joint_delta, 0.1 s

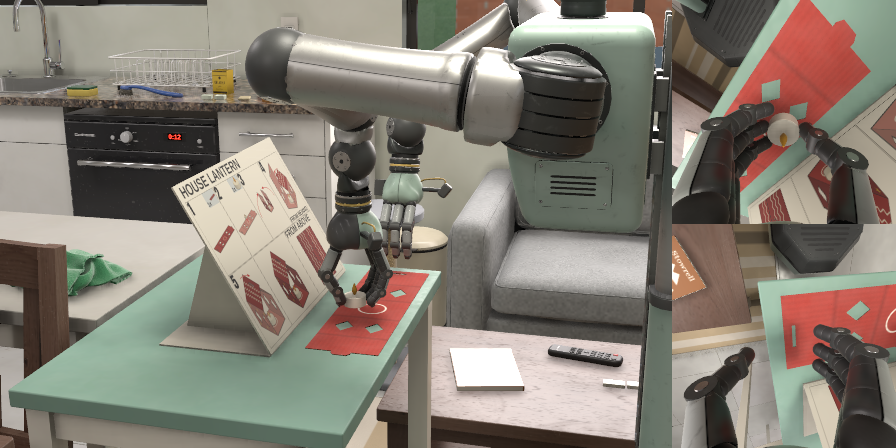R joints -45 110 21 120 -53 9 42, 394 -364 48, -1 21 -98, -1 98 21, 68, tips 0 -44 145, 23 42 147, 0 42 147, -23 42 147. L joints 98 -1 -109 102 -69 5 47, 403 -70 54, -1 0 -100, 82 58 -1, 32, tips 0 26 145, 23 -20 146, 0 -25 147, -23 -20 146. Torso joints 688. Base. Camera -13 1349 597, 29 -92 -27, -96 -30 -2

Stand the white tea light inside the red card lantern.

R501499500500499500500499t500500500i500500501m500500501r500500501 L480431518426482504585485t500496499i500500500m500506499r500500500 B500500500
